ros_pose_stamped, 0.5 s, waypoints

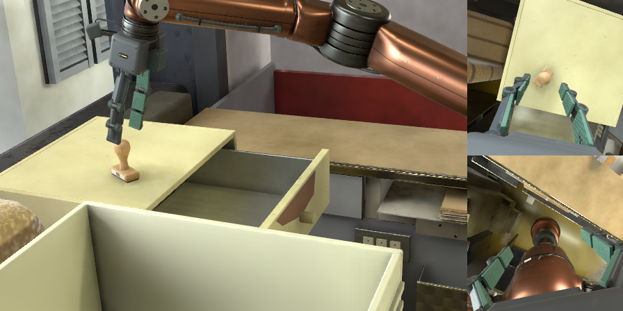R 409 -107 1442, 0 0 -100, 0 -100 0, 138. L 559 774 1266, 19 19 -96, 71 -70 0, 66. Camera -706 1039 1724, 86 -32 -38, -37 -93 -5
right_pose: {position: {x: 0.4091, y: -0.1072, z: 1.4424}, orientation: {x: -1.000, y: -0.001, z: 0.000, w: 0.001}}
right_gripper: {position: 0.1380}
left_pose: {position: {x: 0.5590, y: 0.7742, z: 1.2657}, orientation: {x: -0.914, y: -0.382, z: -0.126, w: 0.053}}
left_gripper: {position: 0.0661}

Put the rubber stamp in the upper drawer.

right_pose: {position: {x: 0.4091, y: -0.1070, z: 1.4424}, orientation: {x: -1.000, y: -0.001, z: 0.000, w: 0.001}}
left_pose: {position: {x: 0.5664, y: 0.7808, z: 1.2279}, orientation: {x: -0.914, y: -0.382, z: -0.127, w: 0.053}}
